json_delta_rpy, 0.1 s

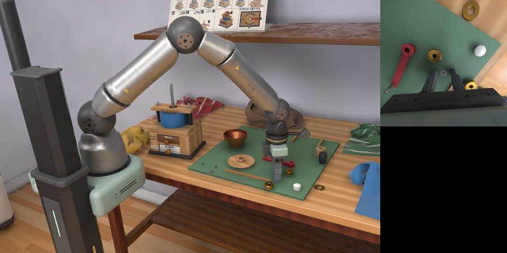R 327 -474 22, 0 0 -100, -86 -51 0, 32. Base. Camera -669 -827 649, 76 52 -39, 53 -84 -8

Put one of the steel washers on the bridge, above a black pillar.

{}
